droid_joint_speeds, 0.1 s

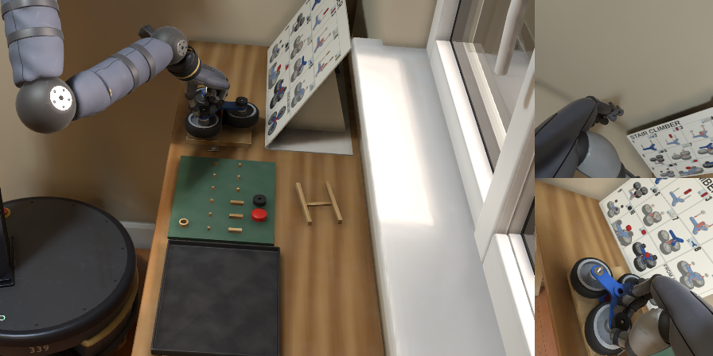R joints 0 48 -34 120 25 -54 22, 400 -195 834, -1 1 -100, 90 44 -1, 17, tips 15 31 124, 25 61 125, 7 63 125, -10 43 56, -22 42 51. L joints 87 -7 -36 71 26 -115 41, 609 -23 1313, 0 0 -100, -100 0 0, 96, tips 15 12 123, 21 -106 124, 4 -106 125, -13 -107 122, -28 -104 102. Torso joints 782. Camera 111 -1605 1815, 24 74 -63, 97 -24 8

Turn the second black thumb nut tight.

[-0.08, -0.02, 0.05, 0.03, -0.08, 0.02, 0.10, 0.98, 0.000, 0.000, 0.000, 0.000, 0.000, 0.000, 0.000, 0.000, 0.000, 0.000, 0.000, 0.000, 0.000, 0.000, 0.000, 0.00, 0.00, 0.00, 0.00, 0.00, 0.00, 0.00, 0.00, 0.000, 0.000, 0.000, 0.000, 0.000, 0.000, 0.000, 0.000, 0.000, 0.000, 0.000, 0.000, 0.000, 0.000, 0.000, 0.000]
